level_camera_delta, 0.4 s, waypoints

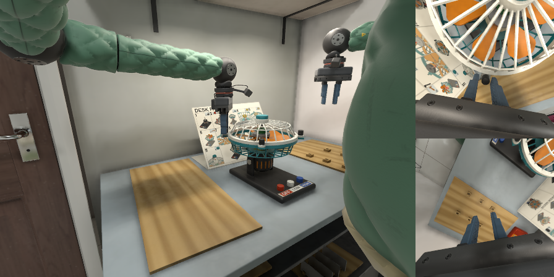R 464 73 762, 0 100 0, -97 0 25, 27. L 57 160 710, 0 100 0, -24 0 -97, 26. Base. Camera 1139, -1 26 97, 100 3 0

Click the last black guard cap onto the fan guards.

R500500499 L500488499500500500500
